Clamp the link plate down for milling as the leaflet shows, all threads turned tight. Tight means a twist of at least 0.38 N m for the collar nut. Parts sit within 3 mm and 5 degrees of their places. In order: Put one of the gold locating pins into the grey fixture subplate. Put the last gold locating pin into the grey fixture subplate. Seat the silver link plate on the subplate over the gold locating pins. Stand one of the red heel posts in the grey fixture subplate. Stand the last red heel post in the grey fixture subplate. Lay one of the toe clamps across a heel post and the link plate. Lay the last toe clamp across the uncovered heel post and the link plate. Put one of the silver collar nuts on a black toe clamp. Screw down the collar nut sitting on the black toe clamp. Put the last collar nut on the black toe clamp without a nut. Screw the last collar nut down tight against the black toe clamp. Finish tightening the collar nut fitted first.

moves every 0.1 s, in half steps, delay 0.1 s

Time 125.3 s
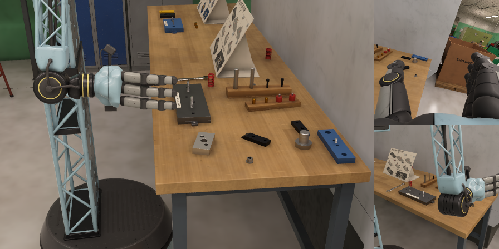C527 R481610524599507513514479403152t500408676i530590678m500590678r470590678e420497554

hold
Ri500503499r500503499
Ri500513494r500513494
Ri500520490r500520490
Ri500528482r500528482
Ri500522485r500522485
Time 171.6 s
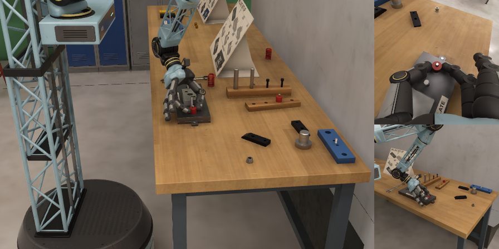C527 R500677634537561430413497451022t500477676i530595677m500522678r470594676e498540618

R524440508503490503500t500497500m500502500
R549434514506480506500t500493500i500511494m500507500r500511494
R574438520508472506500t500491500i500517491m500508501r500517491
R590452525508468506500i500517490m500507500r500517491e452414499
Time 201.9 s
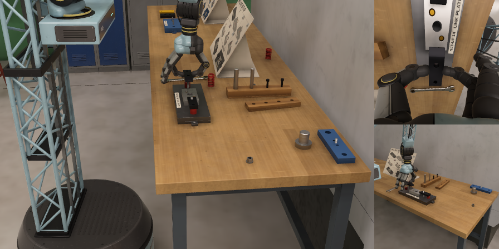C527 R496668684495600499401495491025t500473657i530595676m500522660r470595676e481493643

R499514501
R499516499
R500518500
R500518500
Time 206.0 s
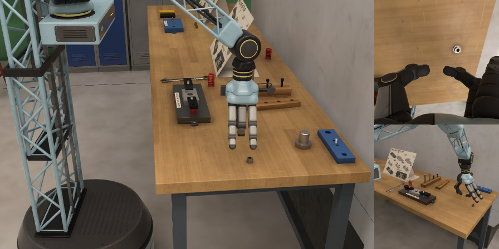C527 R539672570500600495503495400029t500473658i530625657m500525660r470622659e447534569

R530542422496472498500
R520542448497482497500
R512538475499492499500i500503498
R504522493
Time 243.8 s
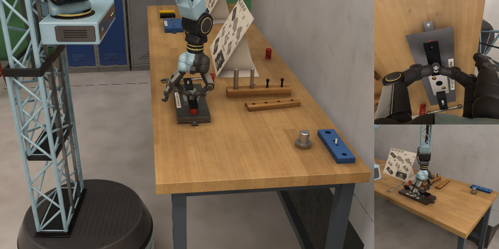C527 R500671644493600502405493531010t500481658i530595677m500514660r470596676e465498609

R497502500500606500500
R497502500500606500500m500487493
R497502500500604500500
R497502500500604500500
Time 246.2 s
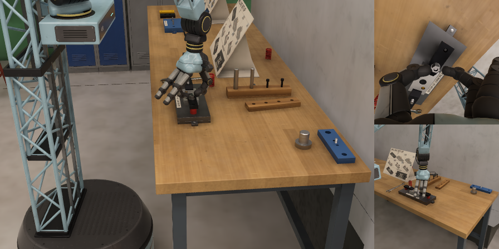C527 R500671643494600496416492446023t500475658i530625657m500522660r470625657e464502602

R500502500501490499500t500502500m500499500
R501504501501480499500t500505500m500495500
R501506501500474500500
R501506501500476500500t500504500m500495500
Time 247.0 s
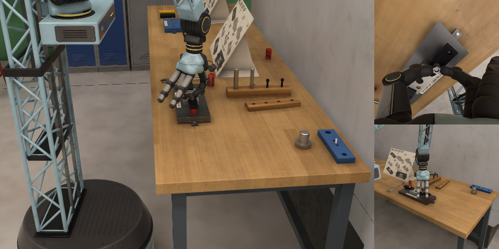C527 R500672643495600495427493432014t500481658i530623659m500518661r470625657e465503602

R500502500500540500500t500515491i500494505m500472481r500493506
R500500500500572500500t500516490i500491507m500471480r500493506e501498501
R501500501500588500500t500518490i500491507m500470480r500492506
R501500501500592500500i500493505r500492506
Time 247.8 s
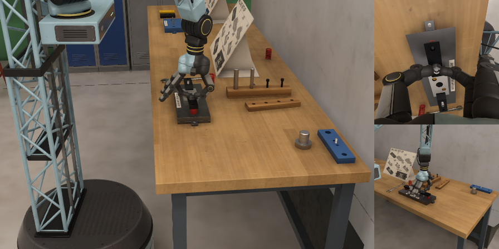C527 R500672643494600502404494527010t500482657i530607671m500516659r470608670e466499607

R501500501501570501500r500493504
R501502501501552501500
R500502503500544500500
R500504503499542501500r500496502
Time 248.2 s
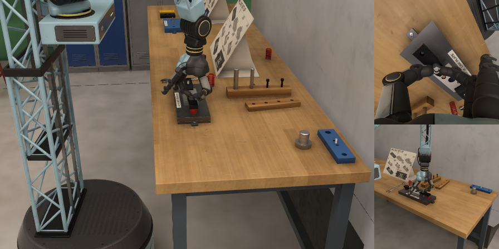C527 R500672644496600505427493568011t500482657i530608670m500516660r470601674e467497611

R500504503500542503500
R499504501501540501500
R499504501501526501500
Ri500499500r500498501
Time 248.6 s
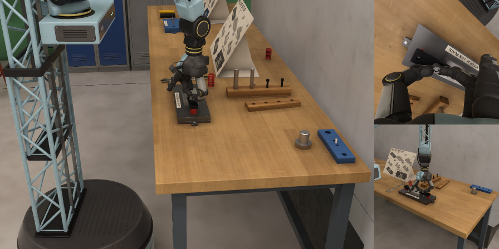C527 R500672644497600506449494586011t500482657i530608670m500516660r470598675e468495615

hold
Ri500499501
R499504501501502501500i500495503
R499504501501512501500
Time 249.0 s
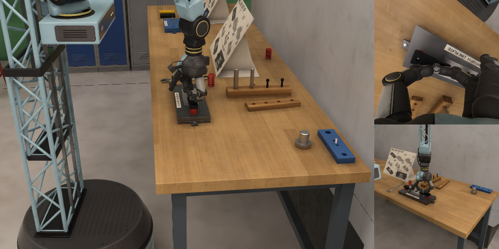C527 R500672644497600506450494587011t500481657i530608670m500516660r470597676e468495615

R499504501501522501500i500498501
R499504501501528501500i500499501
R499504501501530501500i500498501
R499506501501530501500i500499500
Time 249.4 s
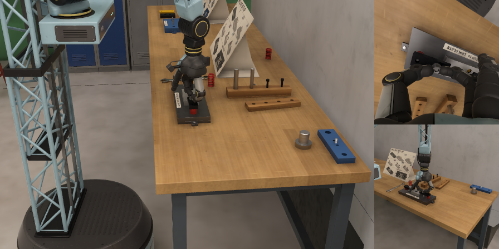C527 R501672644498600506463493593011t500481657i530604673m500516660r470597676e469494618

R499506501500528503500i500502498
R497506500501518501500i500500499
Ri500497502
R497504500500502500500i500494503
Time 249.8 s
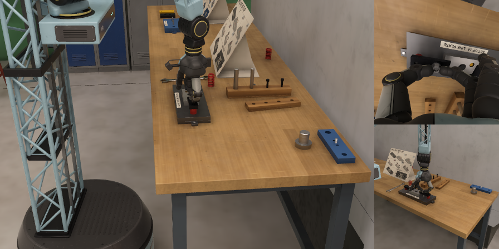C527 R501672644499600507478493597011t500481657i530603673m500516659r470597676e470494620

hold
hold
R497502500t500514492m500476486
R499498501501498501500t500505497i500501500m500491496
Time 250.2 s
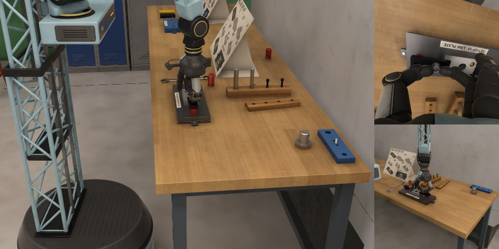C527 R501672644499600507478493597011t500481657i530597675m500516659r470597676e470493620

R497496500t500499500m500499500
R497496500500496500500m500501500
Rt500499500
R496494498m500501500
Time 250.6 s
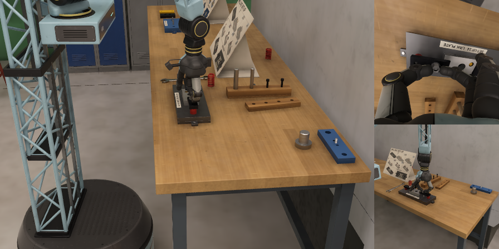C527 R501672644498600507476493597014t500480658i530599675m500517660r470597676e469494619

R497494497499498499500t500497499m500503500
R497494497499490499500t500494499i500509495m500506500r500509495
R497494497500458500500t500493499i500517489r500516490
R496496498500422500500i500519488r500517490
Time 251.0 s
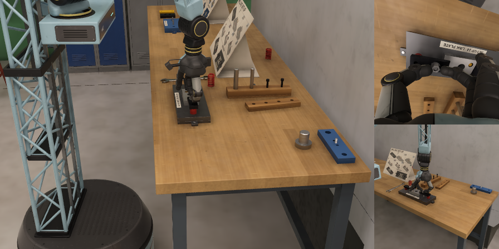C527 R501671644498600507471493595021t500476657i530602673m500520660r470600674e468494616

R499502499500404500500t500499501i500516488m500501500r500516489
R501502501500400500500t500501501i500511491r500514490
R501500501499400499500t500502501i500507494r500510492
R499500499500406500500
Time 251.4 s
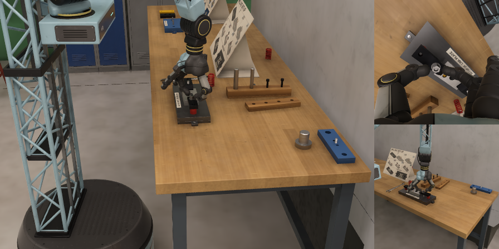C527 R500671644494600504417493555025t500474658i530621660m500523660r470620661e465499607

R500500500500440500500i500503498r500503497
hold
hold
hold
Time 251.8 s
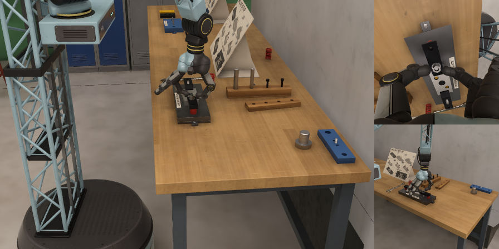C527 R500671644493600502403493522024t500475658i530624657m500523660r470624657e465500604

Ri500501499
hold
hold
R499502499500488500500t500503500m500497500
R499502499500474500500t500505500m500495500
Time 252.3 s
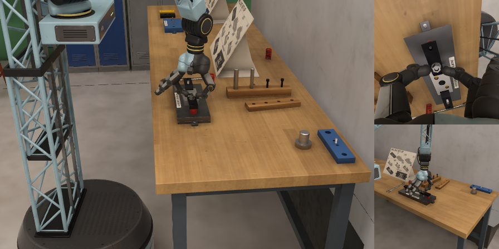C527 R500671644493600502403493522024t500475658i530623658m500523660r470625657e465501604

R499504499500468500500m500495500
R501502499500468500500t500504500m500495500
R501502499500468500500t500503500m500495500
R500502497500472500500t500499500m500499500
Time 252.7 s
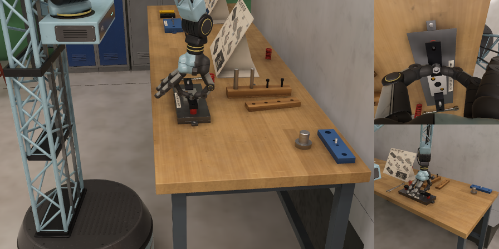C527 R500672643493600500400493500015t500479658i530623658m500518660r470625657e465502603

R499502499500484500500t500505496i500499500m500488493r500496503
Rt500513491i500496503m500477485r500493506
R500502500500504500500t500519488i500493506m500471479r500493506
R500500500500506500500i500493505m500472481r500492506
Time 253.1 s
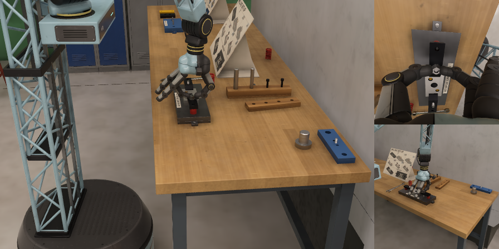C527 R500672643493600499401493490013t500479658i530617663m500516659r470620660e465503602

R500500500499510501500t500520488i500494504m500470481r500492506
R500502500499514501500i500495504r500492506
R500502500499518501500i500492505r500492505
R500504500499518501500i500492505m500470480r500492505
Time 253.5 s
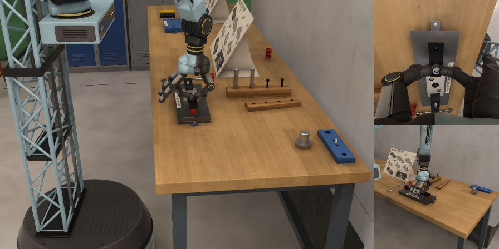C527 R500672643494600500400494498012t500480658i530611668m500516659r470611667e465502604

R500504500500518503500i500495503r500492505
R500504500500516503500i500496502r500492505e500508494
R500504500501512501500t500520487i500497502r500492504
hold
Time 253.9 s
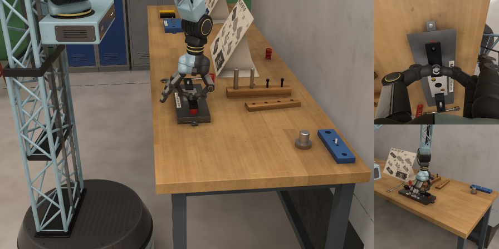C527 R500672643493600500401493509012t500480658i530603673m500516660r470602673e464502603

R500504500499504501500i500497501r500496502
Ri500499500r500496502
hold
Ri500497501
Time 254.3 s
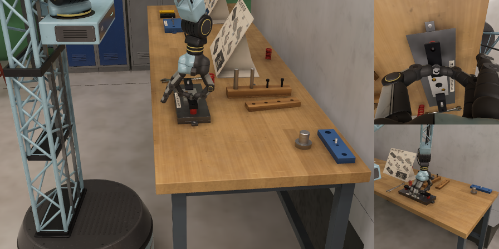C527 R500672643494600500401494510012t500480658i530600674m500516660r470596676e465502603

R500504500501516501500
R500504500500526500500
R500504500499522501500i500496501
hold
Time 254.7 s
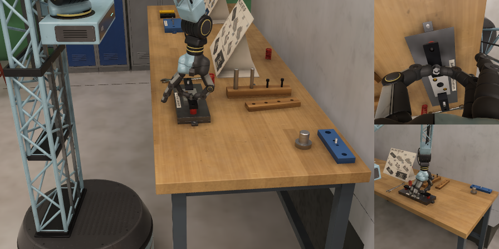C527 R500672643494600501402494519013t500480658i530597675m500516660r470595677e465501604

hold
R500502503t500516491m500476486
R500498503t500506497i500501500m500491496
R500496503t500499500m500499500
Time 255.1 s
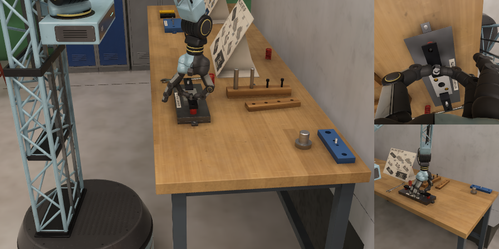C527 R500672643494600501402494521013t500480659i530594676m500516660r470595677e465501604

Rm500501500
R500496503
R500494503t500499499m500501499
R500478503t500497499m500503499
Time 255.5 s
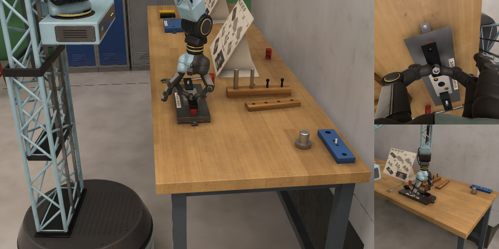C527 R500671643493600501403493522016t500478659i530595676m500518661r470595677e464500604

R503458503t500498499i500502499m500502499r500502499
R512436510t500496500i500510495m500505500r500510495
R525422523499502501500t500495500i500517491m500506500r500517491
R544422541497504503500t500496500i500517490r500522486
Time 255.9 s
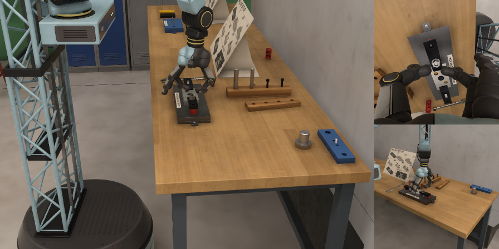C527 R501661645493600501403493522022t500475658i530600674m500521660r470600674e458493606

R559432557494506503500t500498500i500516489
R572448567493506504500i500514490r500513490
R577460573494504503500i500511492r500509493
R582474577496504504500
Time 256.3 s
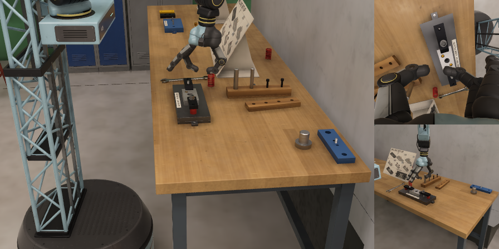C527 R514648656491600497404492526029t500473658i530620661m500525660r470620661e463490615

R582484577494504503500i500502498
R583496579494504503500i500501499r500501499
R583502578494506500500
R582512577496506501500i500504497
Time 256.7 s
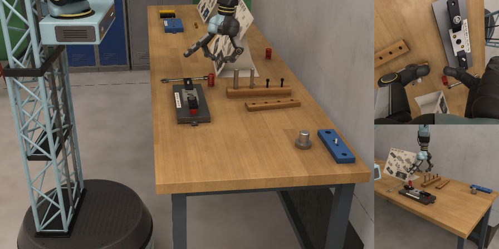C527 R531645673488599493405491530029t500472658i530622659m500525660r470624657e477497626

R580518576494504503500i500503497
R579530574493504501500i500501498
R577538573494504500500
R573550568494504500500
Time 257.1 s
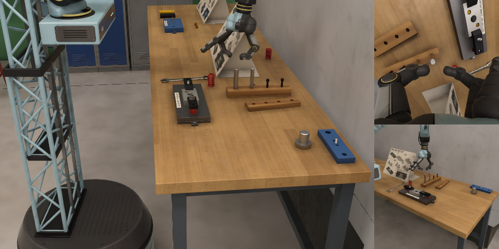C527 R547650688486598490406490534029t500472658i530624657m500525660r470625657e492509638

R568560563494504500500i500501500
R559574557493504498500i500500501
R551584548493504498500i500500501
R536590535494504500500
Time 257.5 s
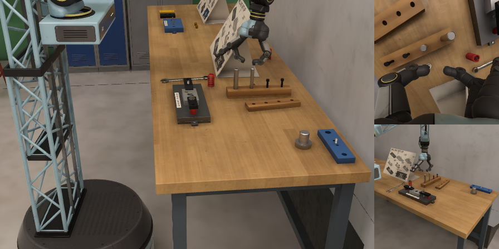C527 R561663701484598486408490537029t500472658i530625656m500525660r470625657e505526652

R524588519496504498500
R511570509
R504546502i500501499
R500522500
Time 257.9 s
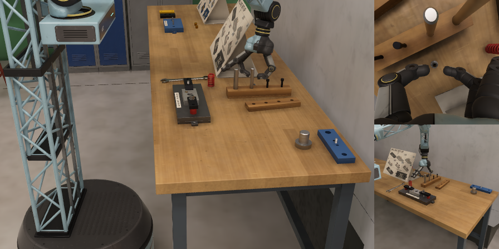C527 R565679705484597484408491539029t500472658i530624658m500525660r470625657e510538658

R499508499
R499500499500500500500i500502498
hold
R500500500
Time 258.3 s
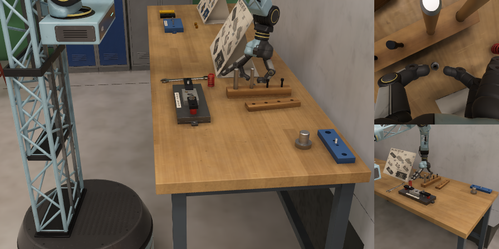C527 R565681705484597484408492539029t500472658i530623658m500525660r470625657e510539658

hold
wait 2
R500516500
R501530501
R501534501
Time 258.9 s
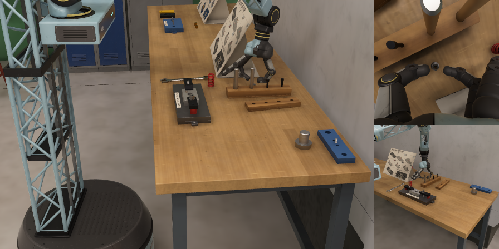C527 R565683705484597484408491539029t500473658i530623659m500525660r470625657e511541658

R503524500
R499512499
hold
R500502500
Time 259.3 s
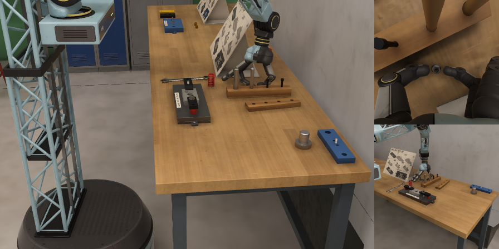C527 R566687705484597484408492539029t500473657i530623659m500525660r470625657e512543659

Rt500501500i500502498m500498500
Rt500505500m500495500
R500502500t500508500m500492500
Rt500511501m500490500
Rt500501500i500502498m500498499r500499501
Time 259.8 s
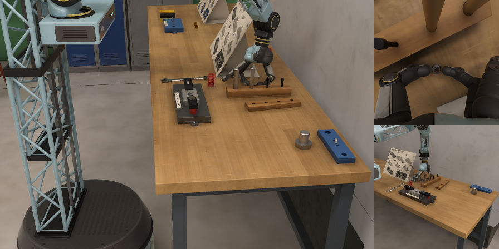C527 R566688705484597484408492539019t500478657i530622659m500520660r470625657e512544659

Rt500501499i500499501m500496497r500495504
Rt500502497i500495504m500492495r500493506
Ri500492506r500493506
R500502500t500505498i500491507m500491497r500492506
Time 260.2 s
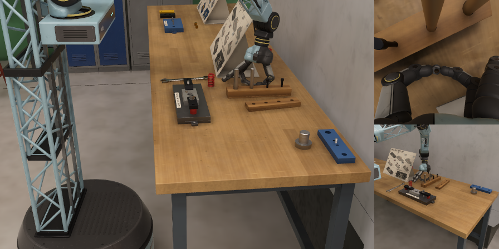C527 R566688705484597484408492539016t500479657i530619662m500518659r470620661e512544659

Rt500504499i500492506m500493498r500492506
Ri500492505r500492506
Ri500494504r500492505
Rt500505498i500495503m500492496r500492505
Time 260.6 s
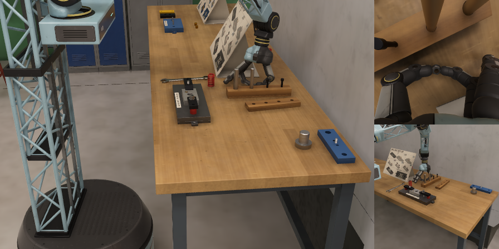C527 R566688705484597484408492539015t500479657i530608670m500518660r470613666e512544659

Ri500494503m500491496r500492505
Rt500506498i500495502m500490496r500492505
Ri500496502r500492505
Ri500495502r500492505
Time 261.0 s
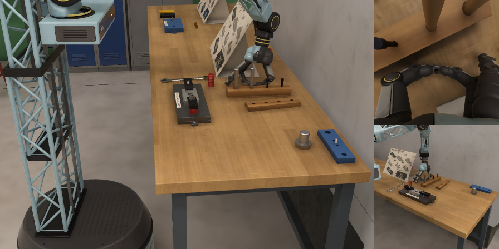C527 R566687706483597484408491539015t500479657i530602673m500518660r470610668e512544658

R501500499i500494503r500492505
R500484497499498499500
R497462497499496499500
R489436497500486497500t500505497i500497501m500492496r500493504
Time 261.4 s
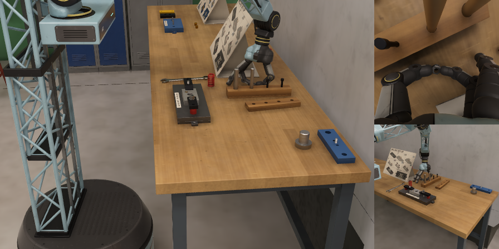C527 R566684705484597484408491538015t500479658i530596676m500517660r470604672e511541658

R476418492501476499500t500503498m500495497r500495503
R459412486504468499500i500501499m500496498r500497501
R441416479503462500500t500504498m500495497
R426428474501460499500i500502499m500494497r500499500
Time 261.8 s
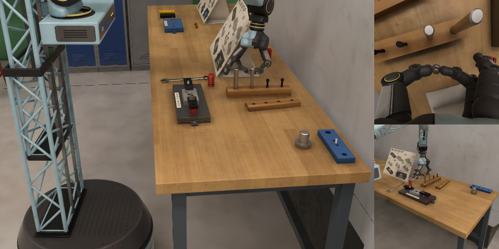C527 R558667702489598483402492517015t500479658i530596676m500518660r470599674e504524651

R416438472501460499500t500505497m500493496r500496501
R409452468501462501500t500506497i500499501m500492496r500496502
R405460466500462503500m500491496e447434459
R402472466500460503500r500498501
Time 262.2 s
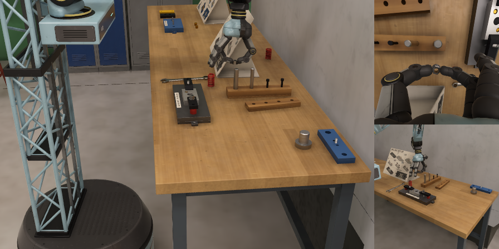C527 R539656696496598481401493488015t500479658i530596676m500518660r470596676e492507644

R399480466500460500500
R398488465499462501500i500499500
R398494465499462501500
R399504463497460503500
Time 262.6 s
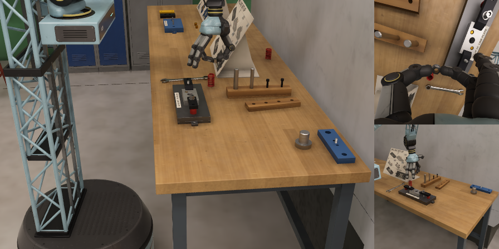C527 R519653689502598480408494460015t500479658i530594676m500517660r470594676e482495640

R400512465497462503500
R409526468496466501500e489488497
R421536473496470501500
R448540483499480501500
